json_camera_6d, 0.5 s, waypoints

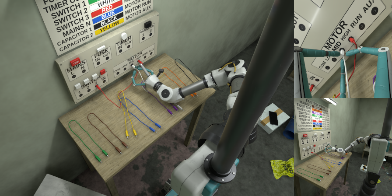R -80 -185 1308, -66 -58 48, 12 55 83, 20, tips 0 -17 168, 14 8 168, -14 8 167. Base. Camera 1036, 1 -60 -80
{"arm": {"position": [-0.080, -0.185, 1.308], "rotation": [0.741, -0.604, 0.294, 0.119, 0.548, 0.828], "gripper": 0.020, "thumb": [0.000, -0.017, 0.168], "index": [0.014, 0.008, 0.168], "middle": [-0.014, 0.008, 0.167]}, "base": [0.000, 0.000, 0.000]}

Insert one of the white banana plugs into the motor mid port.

{"arm": {"position": [-0.081, -0.188, 1.306], "rotation": [0.741, -0.604, 0.294, 0.119, 0.548, 0.828], "gripper": 0.002, "thumb": [0.000, -0.007, 0.168], "index": [0.006, 0.004, 0.168], "middle": [-0.006, 0.003, 0.168]}, "base": [0.000, 0.000, 0.000]}
